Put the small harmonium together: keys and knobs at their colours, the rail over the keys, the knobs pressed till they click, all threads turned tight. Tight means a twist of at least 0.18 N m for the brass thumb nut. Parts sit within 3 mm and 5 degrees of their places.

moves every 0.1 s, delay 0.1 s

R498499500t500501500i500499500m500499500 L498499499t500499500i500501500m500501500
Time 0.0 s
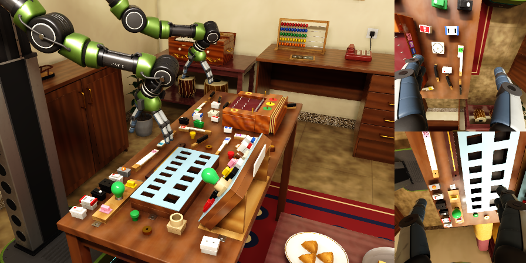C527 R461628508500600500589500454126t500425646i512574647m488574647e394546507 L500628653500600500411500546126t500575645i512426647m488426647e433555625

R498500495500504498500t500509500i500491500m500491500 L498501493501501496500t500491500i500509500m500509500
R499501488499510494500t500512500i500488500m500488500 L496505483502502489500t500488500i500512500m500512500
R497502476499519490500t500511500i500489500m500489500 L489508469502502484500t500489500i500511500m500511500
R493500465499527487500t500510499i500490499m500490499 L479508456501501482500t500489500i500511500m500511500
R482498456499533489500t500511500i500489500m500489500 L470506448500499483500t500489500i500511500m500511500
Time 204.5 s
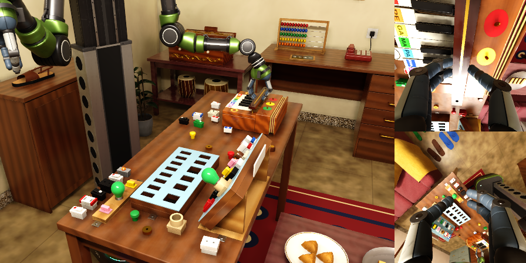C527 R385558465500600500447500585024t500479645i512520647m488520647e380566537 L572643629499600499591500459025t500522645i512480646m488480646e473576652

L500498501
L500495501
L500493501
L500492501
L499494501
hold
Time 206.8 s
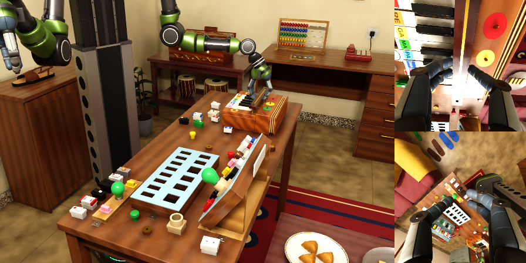C527 R385558465500600500447500585024t500479645i512520647m488520647e380566537 L573643630499600499591500459025t500522645i512480647m488480646e473576652

L499493501
L500492501
L499494501
L499496501
hold
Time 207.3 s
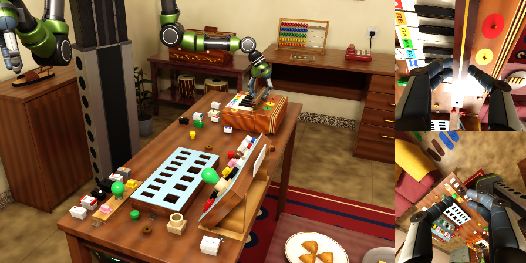C527 R386558465500600500447499585024t500479645i512520647m488520647e380566537 L573641630499600499591500459025t500522645i512480647m488480646e472576652

hold
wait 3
L500502500500501500500
L501504499
L501505498
L500505499
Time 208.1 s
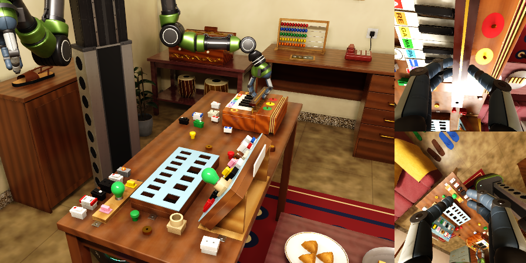C527 R385558465500600500447500585024t500479645i512520647m488520647e380566537 L573641630499600499591500459025t500522645i512480647m488480646e473576652

L500504500
L500504501
hold
hold
L499501501
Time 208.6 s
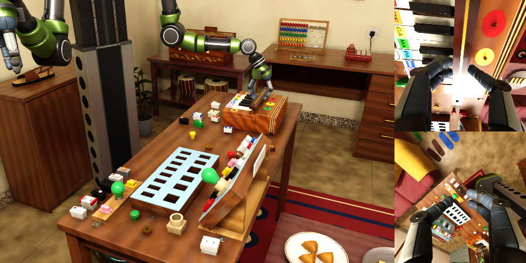C527 R385558465500600500447500585024t500479645i512520647m488520647e380566537 L573643629499600499591500459025t500522645i512480647m488480646e473576652

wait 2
L499498501
L499495501
L499493501
L500492501
L500493501
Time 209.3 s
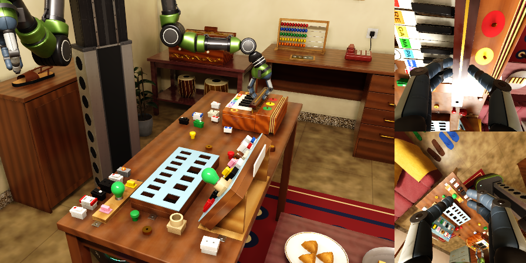C527 R386558465500600500447499585024t500479645i512520647m488520647e380566537 L573642629499600499591500459025t500522645i512480647m488480646e473576652

hold
hold
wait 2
Li500510496m500510496
hold
hold
